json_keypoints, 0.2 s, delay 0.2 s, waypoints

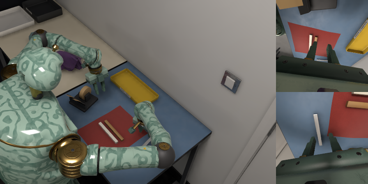R 503 -152 96, 15 4 -99, -31 95 -1, 41. L 445 161 172, 0 -25 -97, 100 0 0, 30. Base. Camera -96 -734 1282, 46 51 -73, 78 -63 5
{"right": {"points": [485.0, -156.0, 214.4, 512.9, -180.6, 96.3, 493.9, -122.8, 95.5]}, "left": {"points": [445.1, 190.8, 288.2, 469.5, 160.9, 171.9, 419.5, 161.0, 172.1]}, "base": [0.0, 0.0, 0.000]}

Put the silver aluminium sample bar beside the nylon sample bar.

{"right": {"points": [493.7, -167.0, 216.3, 519.7, -194.6, 98.4, 506.9, -135.1, 97.4]}, "left": {"points": [445.1, 190.9, 287.1, 469.9, 160.8, 170.9, 419.9, 161.0, 171.0]}, "base": [0.0, -0.1, 0.000]}
